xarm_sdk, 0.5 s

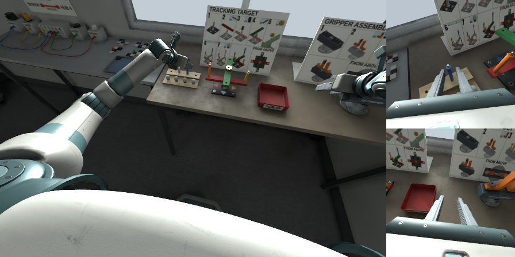R 686 -403 157, 71 -4 -71, -6 -100 0, 44. L 830 216 76, 72 -23 -66, -30 -95 0, 34. Base. Camera 124 15 567, 53 13 -84, 23 -97 0
right.set_servo_cartesian([685.6, -402.5, 157.5, -179.7, -45.0, -3.8])
right.set_gripper_position(292)
left.set_servo_cartesian([830.0, 216.4, 76.0, -179.6, -49.0, -17.9])
left.set_gripper_position(226)
base.move(0.0, 0.0, 0.0)

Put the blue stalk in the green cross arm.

right.set_servo_cartesian([685.5, -402.4, 157.6, -179.8, -45.0, -3.8])
left.set_servo_cartesian([829.9, 216.6, 75.8, -179.6, -49.0, -17.8])
left.set_gripper_position(1)
base.move(0.1, -0.1, 0.0)
